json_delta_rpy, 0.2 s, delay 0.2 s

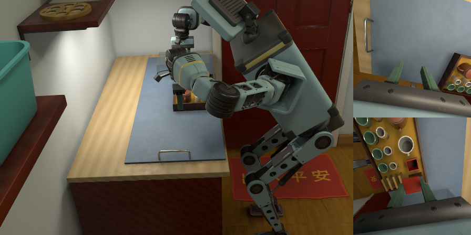R 446 -208 164, 0 0 -100, 100 -1 0, 41. L 455 231 157, 0 0 -100, 0 -100 0, 46. Base. Camera 377 1623 931, 6 -85 -52, -100 -3 -7

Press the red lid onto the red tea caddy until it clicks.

{"right": {"position": {"x": 0.7, "y": 4.2, "z": -19.8}, "grip": 0.28}}
